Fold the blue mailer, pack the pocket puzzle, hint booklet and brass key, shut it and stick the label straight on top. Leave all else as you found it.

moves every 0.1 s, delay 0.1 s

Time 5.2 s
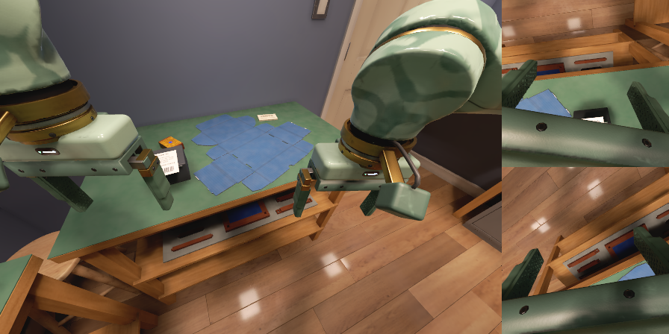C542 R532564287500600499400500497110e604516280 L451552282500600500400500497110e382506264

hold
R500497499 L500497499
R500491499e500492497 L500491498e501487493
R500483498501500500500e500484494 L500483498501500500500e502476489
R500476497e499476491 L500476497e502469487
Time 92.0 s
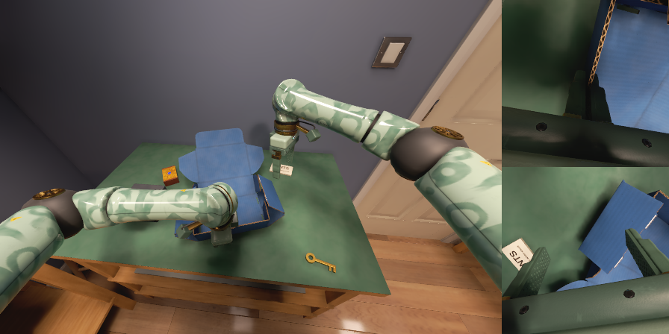C542 R521595346507599485453490412092e566544302 L476626309496599515482484597003e408569289

R480504503498479496500 L508502506489508497500
R479505503498479496500 L506503504492507498500
R479506503498479496500 L504504502494505499500
R480506504498479496500 L502504501497503500500
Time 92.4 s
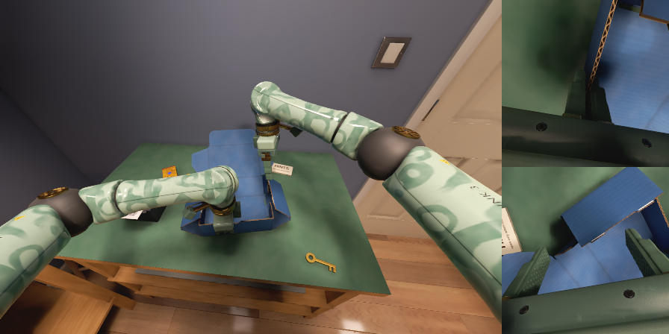C542 R512597347518597485481488402092e551545303 L478626311500600502491498600003e410569290

R482505504498481496500
R488503503499488498500
hold
hold
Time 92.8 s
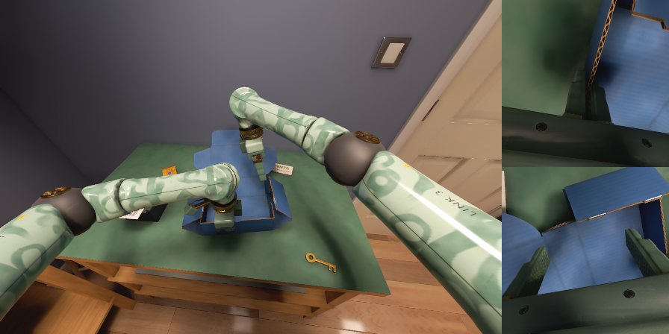C542 R506599348525596487503486401092e541546301 L479626312501600500492500600003e410569290

R501500500
hold
R500503501500500499483
R499515506500499498500
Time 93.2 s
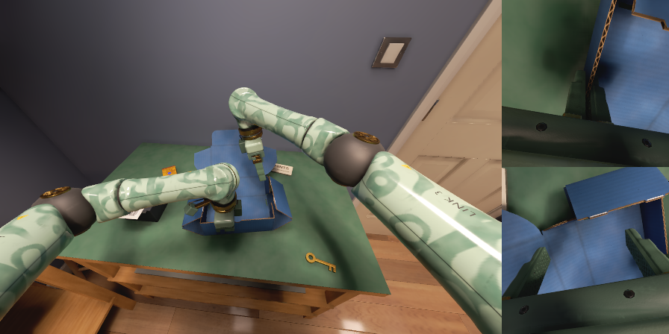C542 R506599348525596487503486401092e540546301 L479626312501600500492500600003e410569290

R499529511501499496500
R505536510501499495500
R511534506501498495500
R512523502
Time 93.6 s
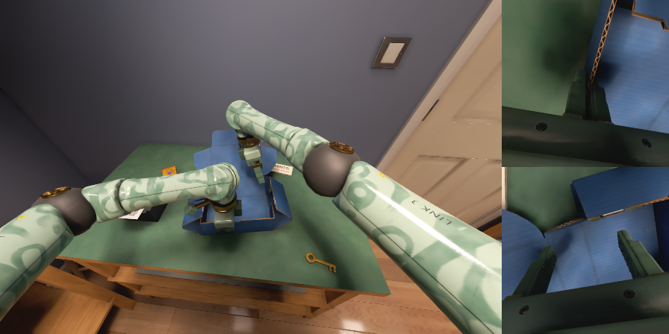C542 R508611351530595488503486401075e529551297 L479626312501600500492500600003e411569290

R509512497
R506504492
R503500488
R502497485
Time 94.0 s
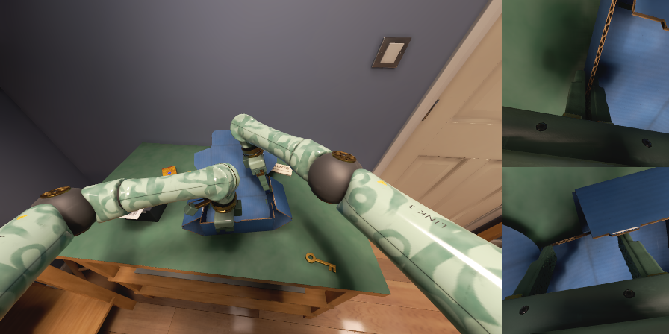C542 R511615349532594489504487401075e540555300 L479626312501600500492500600003e410569290

R502496483
R502498482
R501500481
R501502480499501501500
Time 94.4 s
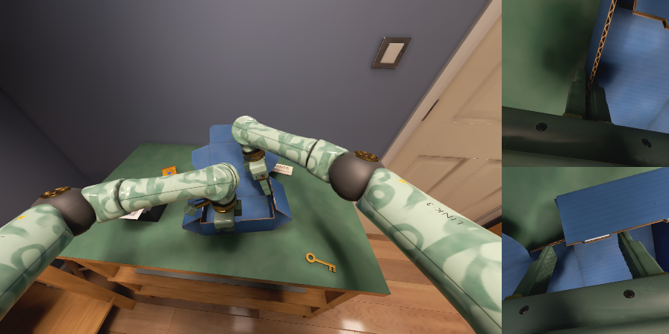C542 R511614343532594490504488401075e550556301 L479626312501600500492500600003e410569290

R502504480498500502500
R502507483499500505500
R502509485500500509500
R502511486502499510500
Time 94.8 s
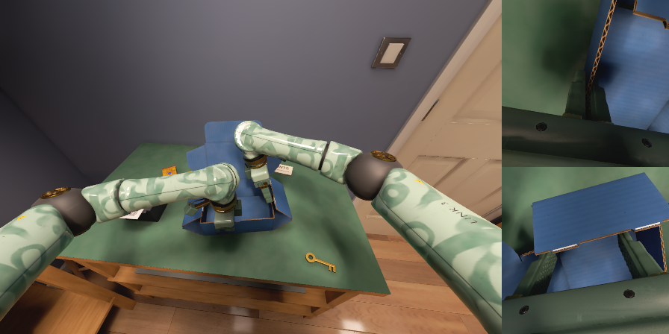C542 R512614336528596492505490401075e560558301 L479626312501600500492500600003e410569290

R502513488504498509500
R501513492504498506500
R501511496502499504500
hold
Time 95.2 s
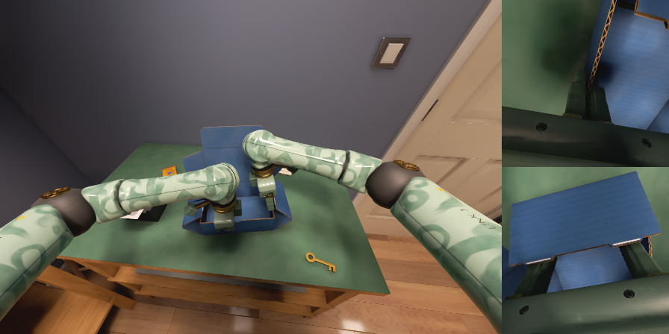C542 R513617331518598500508499400074e568562300 L479626312501600501492499600003e410569290

R501508501
hold
hold
R500508501497500501497 L500502499499501501523
R500508501496500501500 L500499499
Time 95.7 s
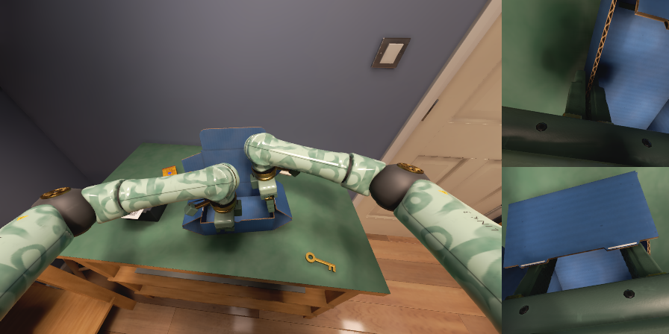C542 R513617331517599501508500400074e569562300 L479626312501600501492499600003e410569290

R501508502 L499489499
L499476501499499500500
L499466501497488496500
L498460502495476492500
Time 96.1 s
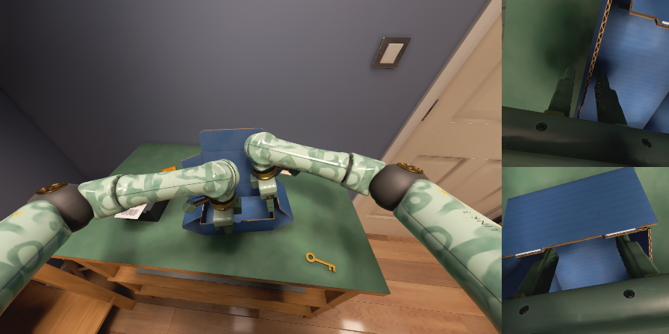C542 R513617331516599499508498400070e569562300 L479619312502600499491501600026e408563292

L494458503494470490500
L489460505493469489540e473482492
L482465509493469489540
L474472512493469489540
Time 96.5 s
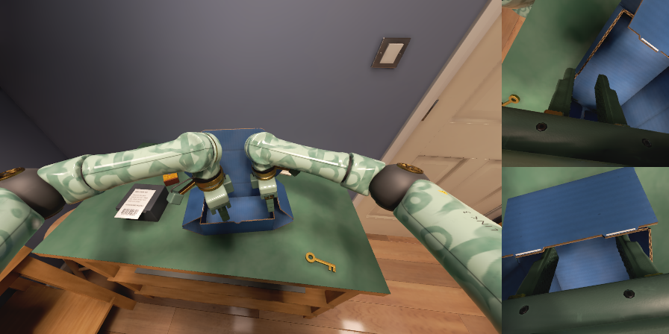C542 R513617331516599499508498400070e569562300 L475602313518598496451513586052e397555289

L467481516494469489540
L463489518494469489500
L461497519494469489500
L462503520494470489500
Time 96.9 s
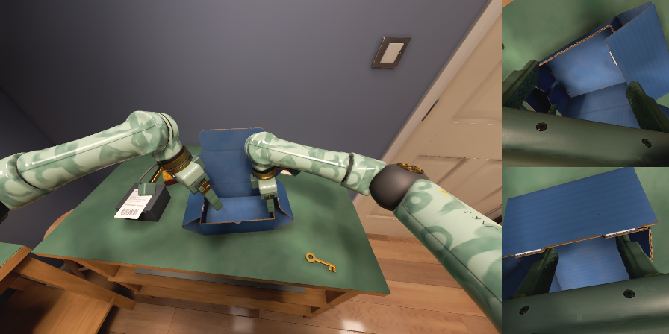C542 R513617331516599499508498400070e569562300 L461594319535594500422529555106e382553277

L467513520494470489500
L474523520494469489500
L484533517494469489500
L495538513494471489500
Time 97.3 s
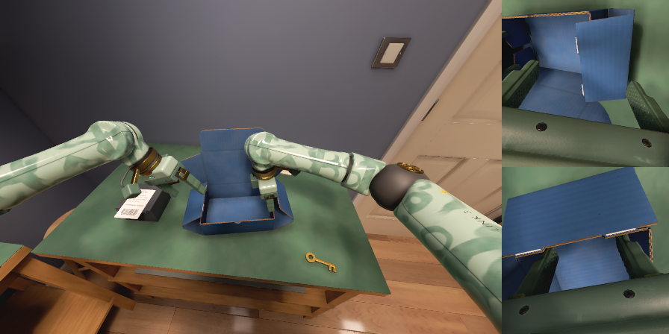C542 R513617331516599499508498400070e569562300 L448601326548587511412546514106e374558266

L505534508497482493500
L512528504499493498500
L516524503
L515522502
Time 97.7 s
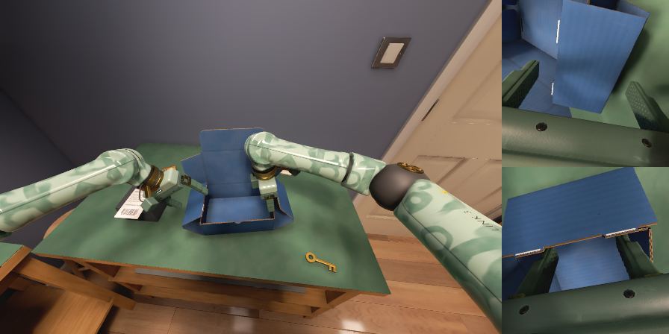C542 R513617331516599499508498400070e569562300 L450614329551584518416553492106e376565266

L509514501
hold
hold
hold
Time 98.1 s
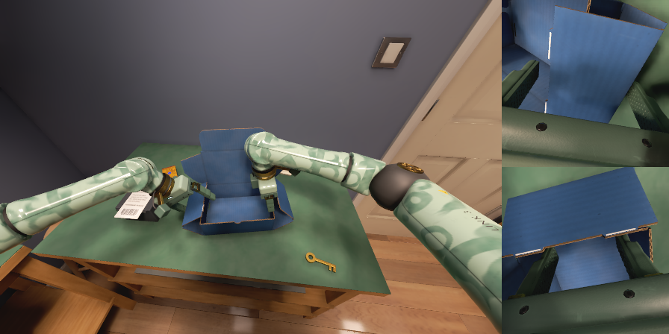C542 R513617331516599499508498400070e569562300 L454619329551584518416553493106e377567267

hold
hold
L500501503
hold
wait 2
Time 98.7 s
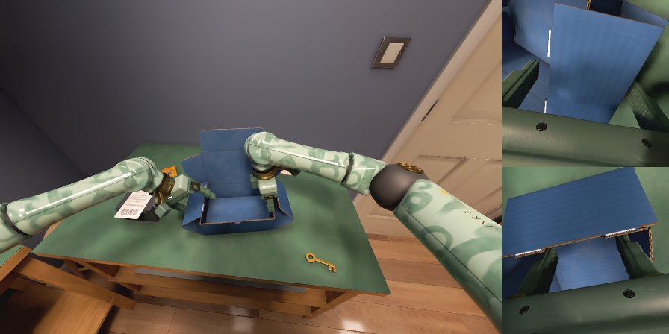C542 R513617331516599499508498400070e569562300 L453619329551584518416553493106e378567267

L506495502
L512490503500500500497
L513490503
L510494502500500500495
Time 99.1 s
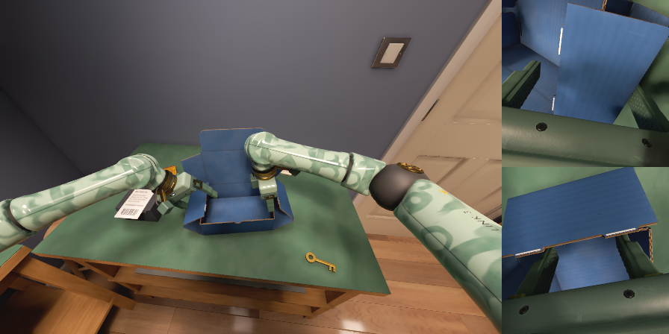C542 R513617331516599499508498400070e569562300 L457616330551584518416553493103e379566269

L508497502
L507499502500500500484
L506501502
L505504502500501501480
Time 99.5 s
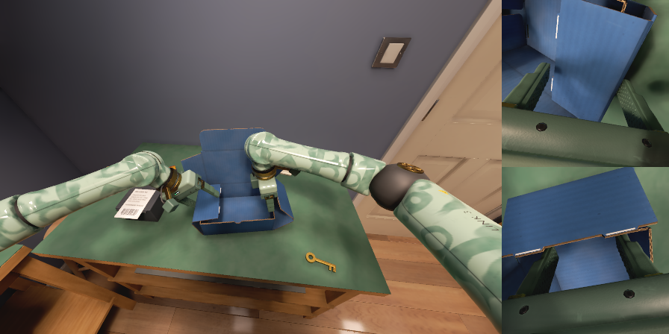C542 R513617331516599499508498400070e569562300 L460615330551584518415553493082e381566271

L504507502499501508500
L502509502499500515496
L501511503500499518500
L499512503501499519500
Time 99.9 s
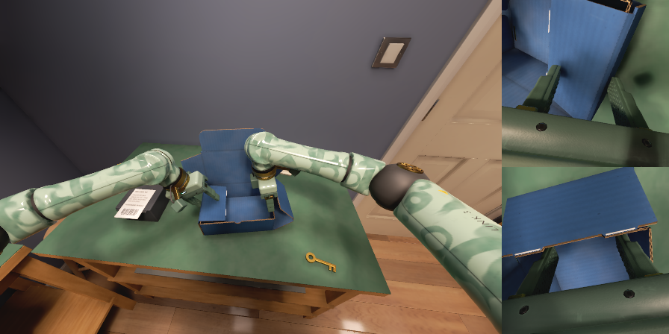C542 R513617331516599499508498400070e569562300 L461618331536592518408538493058e385565276

R501508502498500500500 L498512506503499519500
L496512509506498518494
L495512510509498517500
L494512509510498516493
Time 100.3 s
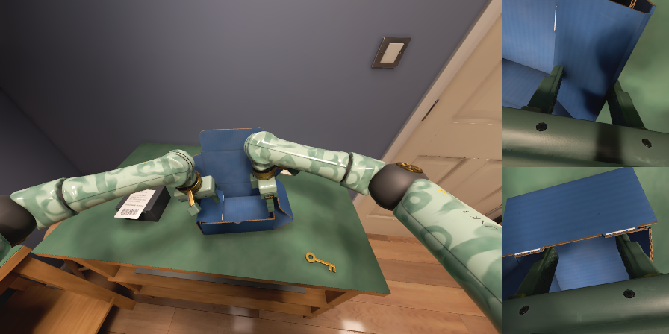C542 R513617331516599499508497400070e568562300 L459623333511596526401514492052e392564283

L492513509511499513494
L492513508511499509493
L493512507510500505500
L495510507508500502500
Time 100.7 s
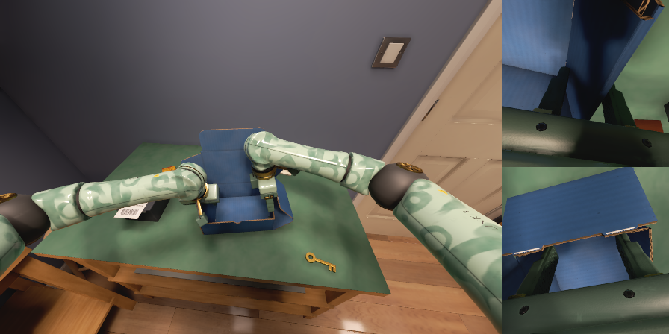C542 R513617331516599499508497400070e568562300 L456627336497592540400501492039e395566283

L497507504
hold
hold
L500501501500500501494
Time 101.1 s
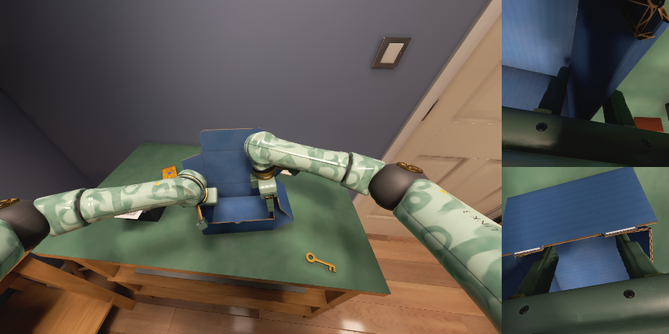C542 R513617331516599499508497400070e568562300 L456629337497590543400501492038e394568282

hold
L500501501500500500500
hold
L500500501500500500467
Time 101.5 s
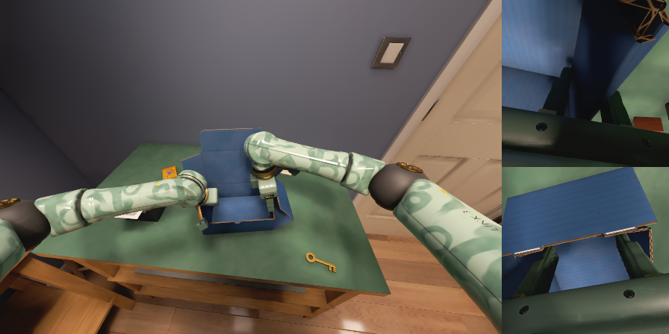C542 R513617331516599499508497400070e568562300 L456629337497590544400500492033e394568282

L500499501
L500497501
L500495501
L500495501
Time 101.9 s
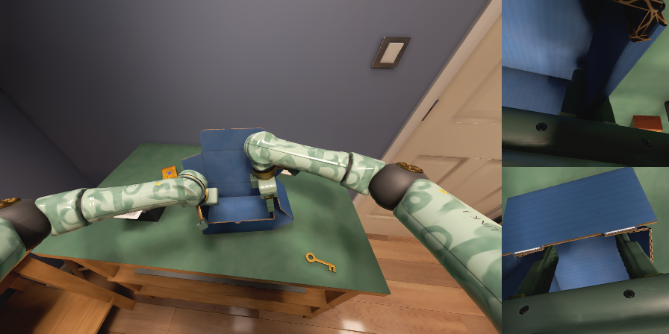C542 R513617331517599499508497400070e568562300 L455628337495590544400498492008e394567283

hold
hold
hold
L501503501500500497507
L501509500
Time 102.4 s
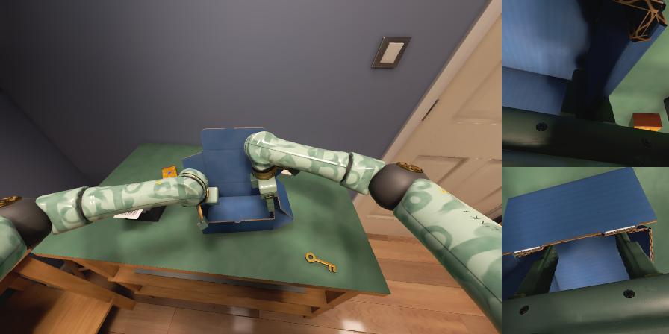C542 R513617331517599499508497400070e568562300 L455628337495590544400498492009e395567283

L501513500
L500515500500500499507
L501516500499500499500
L501514500
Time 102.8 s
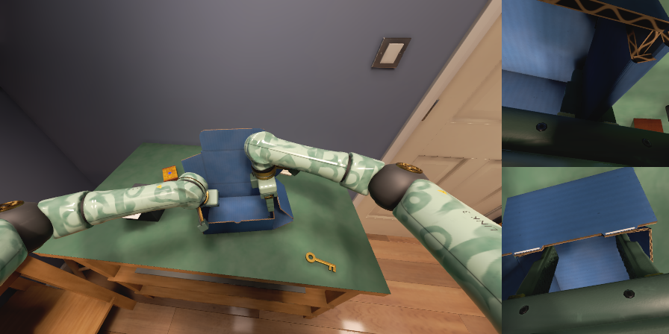C542 R513617331516599499508497400071e568562300 L455631338496590544400499492009e395569282

L501514500
L501515501500500499507
hold
hold
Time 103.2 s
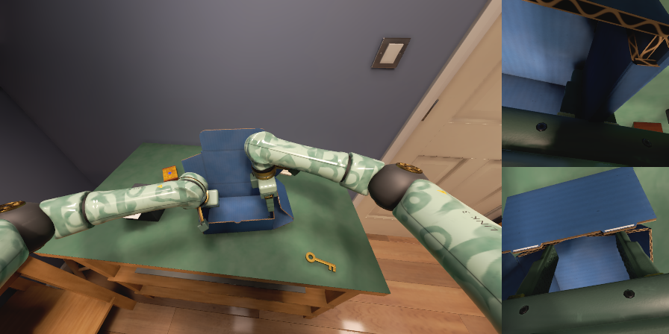C542 R513617331516599499508497400070e568562300 L455632337496590543400500492010e395570283

hold
hold
L501513501501500500511
L501514501
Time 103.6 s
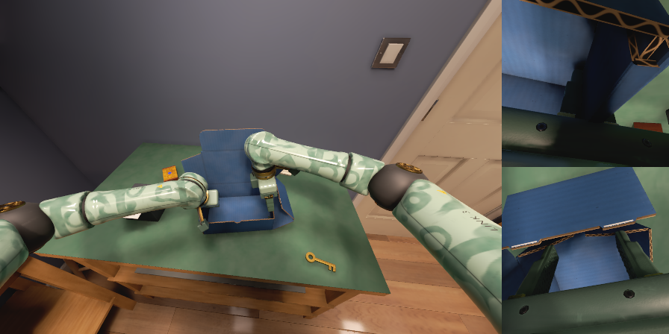C542 R513617331516599499508497400070e568562300 L456632337497591542400500492020e395570283

hold
hold
hold
hold
L499509502
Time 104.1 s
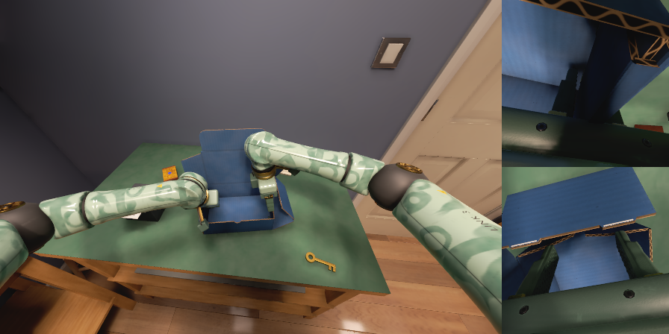C542 R513617331516599499508497400070e568562300 L456632337498591542400501492021e395570282

L499501502
L499497502
L500497502
L500498502
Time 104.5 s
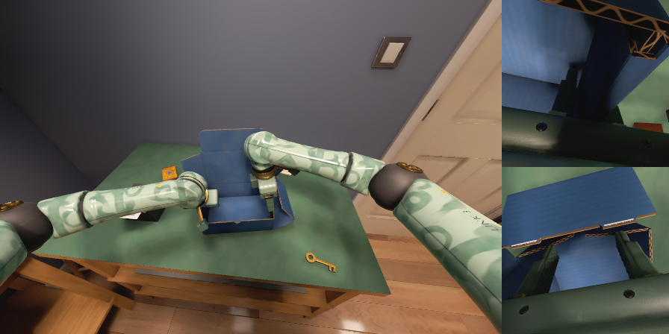C542 R513617331516599499508497400070e568562300 L456631337497590543400500492021e395569282

hold
hold
L500507501
R501507501 L500512501
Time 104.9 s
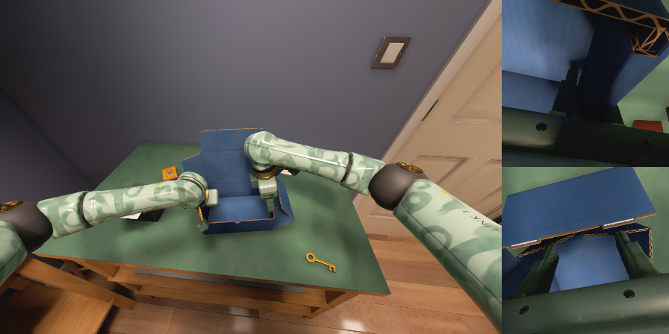C542 R513617331516599499508497400070e568562300 L456631337497590544400500492021e395569282

R501501501 L500511500
R500494500
R498484498e500492502
R495476494
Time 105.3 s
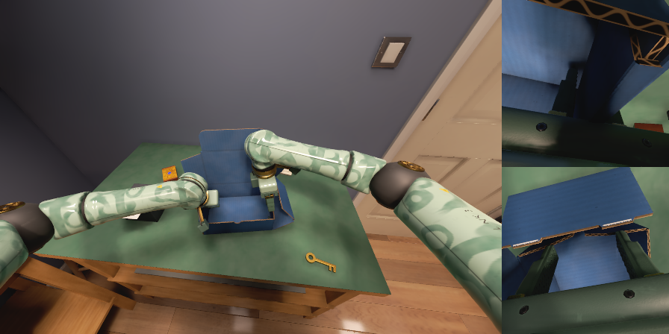C542 R512614330516599498508496400071e568560300 L456632337497591542400500492021e395570282

R494474492
R495475492499502501500
R497475494498513505500
R501475495496525509500
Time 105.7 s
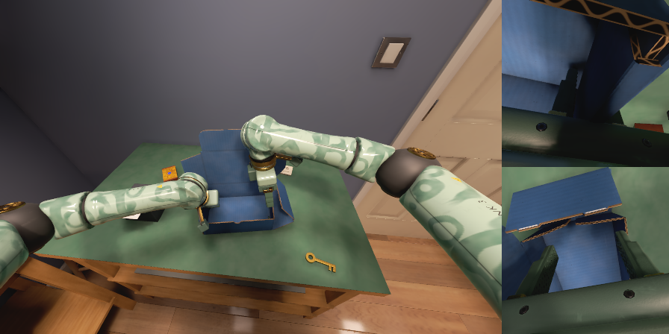C542 R510603327513599496501496400071e570552302 L456632337497591542400500492021e395570282

R507476497495531512500
R513480500495532513534
R519486503495531513500
R523492505495531513500e540507485
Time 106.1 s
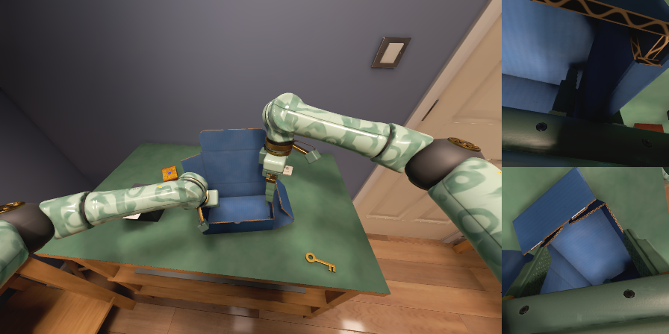C542 R515594326492599488459486410105e583548299 L456632337497591542400500492021e395570282

R525497507495531513500e539511482
R525501508495532512500e538512479
R521508510495532512500
R515515510496531512500
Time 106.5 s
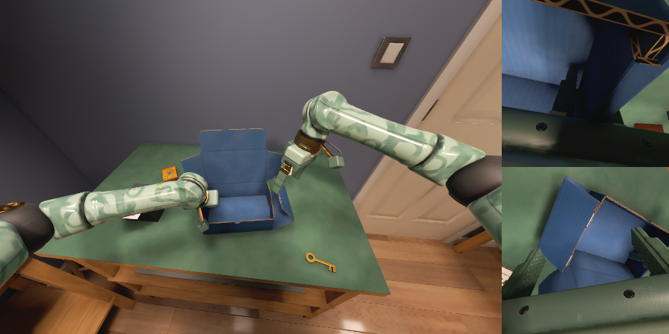C542 R525595329469595491427470439105e599553290 L456632337497591542400500492021e395570282

R507521511496531512500
R500524509496531513500
R495526509496531513500
R492526507496529512500
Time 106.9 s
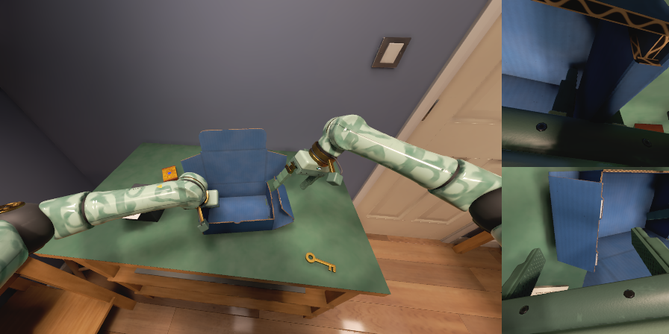C542 R527604333451587504414453478105e606562282 L456632337497591542400500492021e395570282

R487528504497519507500
R482531501
R480532500
R481530500
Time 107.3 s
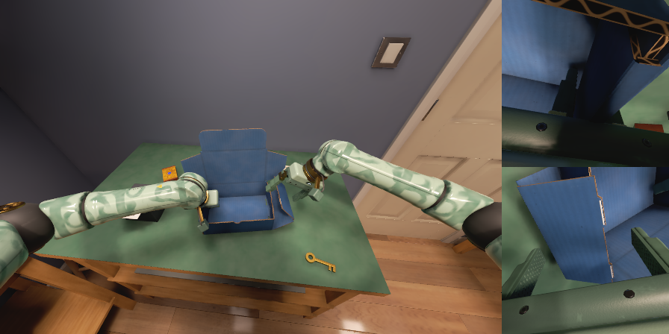C542 R520616334447584510415447494105e604569281 L456632337497591542400500492021e395570282

R488519500
hold
hold
hold
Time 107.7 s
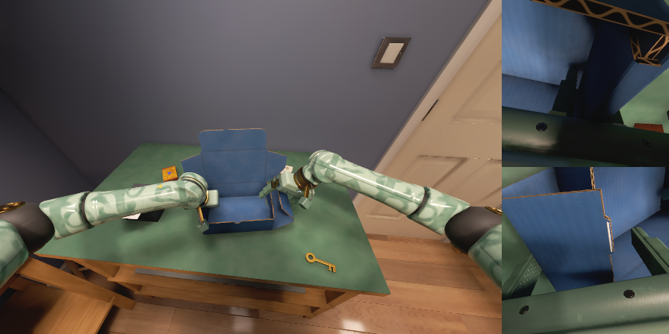C542 R517621333447584510415447494105e601572282 L456632337497591542400500492021e395570282

hold
hold
R500501501
R500501502
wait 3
R493494499
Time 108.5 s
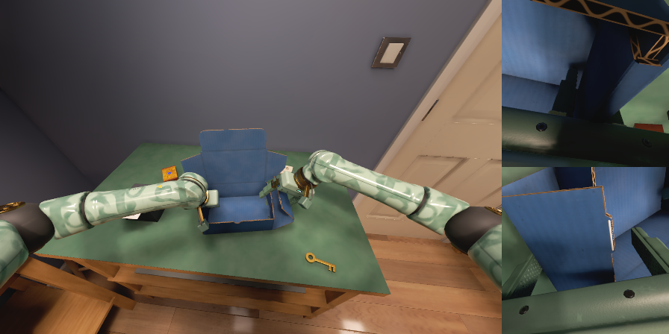C542 R517621334447584510415447494105e601572282 L456632337497591542400500492021e395570282

R486487498500500501500
R483486499500500501497
R484488500500500500497
R485491500
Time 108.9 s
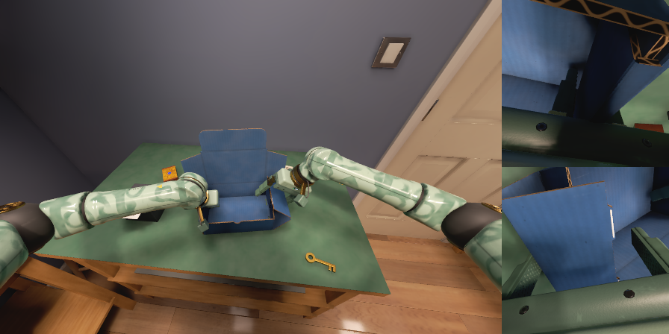C542 R512617333446584510416447494102e599571284 L456632337497591542400500492021e395570282

R486494499500500500496
R489498500
R493502500500500499482
R499508501500499493500
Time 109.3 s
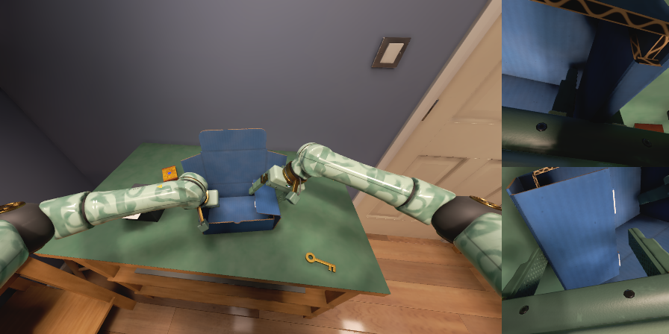C542 R507615333447584510415447494084e596570287 L456632337497591542400500492021e395570282

R504513502501500486478
R505514503502501482500
R502513504504501481500
R502512507507502482500
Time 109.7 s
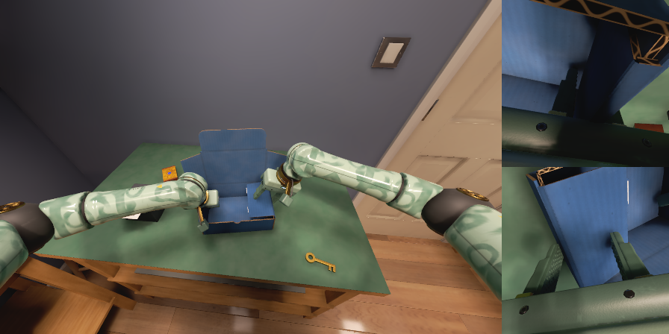C542 R508619333465593512406465493059e589567291 L456632337497591542400500492021e395570282

R502511509509502483494
R504511510511502485500
R505512510512501486493
R506513510513501489500
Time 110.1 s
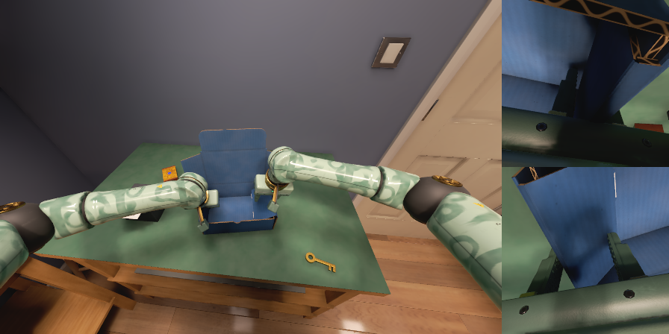C542 R510624337487596526401489493046e583566295 L456632337497591542400500492021e395570282

R506512509513501493492
R506511508511501496500
R505510507508500499500
R503506505504500500500
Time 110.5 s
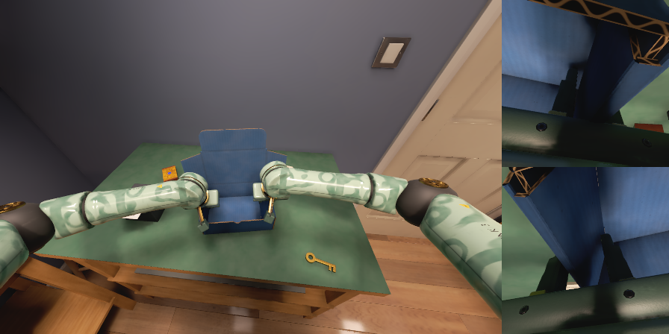C542 R512628340497591542400500493038e582569294 L456632337497591542400500492021e395570282

R501503502
hold
R500501500500500500494
hold
